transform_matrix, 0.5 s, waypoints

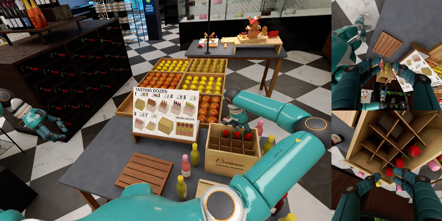R 435 -504 267, 3 -33 -94, 95 29 -7, 26, tips 0 -22 145, 12 21 146, -12 21 147. L 435 316 427, 1 -49 -87, 100 1 1, 26, tips 0 22 146, 12 -21 147, -12 -21 147. Base. Camera -132 -125 902, 79 -2 -61, -11 -99 -11
right matrix: -0.295 0.955 0.029 0.435 0.899 0.288 -0.331 -0.504 -0.324 -0.072 -0.943 0.267; gripper: 0.026; thumb: 0.000 -0.022 0.145; index: 0.012 0.021 0.146; middle: -0.012 0.021 0.147
left matrix: -0.004 1.000 0.011 0.435 0.870 0.009 -0.493 0.316 -0.493 0.008 -0.870 0.427; gripper: 0.026; thumb: 0.000 0.022 0.146; index: 0.012 -0.021 0.147; middle: -0.012 -0.021 0.147
base: 0.000 0.000 0.000

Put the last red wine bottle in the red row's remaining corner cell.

right matrix: 0.342 0.912 -0.225 0.411 0.907 -0.383 -0.175 -0.500 -0.245 -0.144 -0.959 0.281; middle: -0.012 0.021 0.146
left matrix: -0.004 1.000 0.010 0.435 0.870 0.009 -0.493 0.316 -0.493 0.007 -0.870 0.427
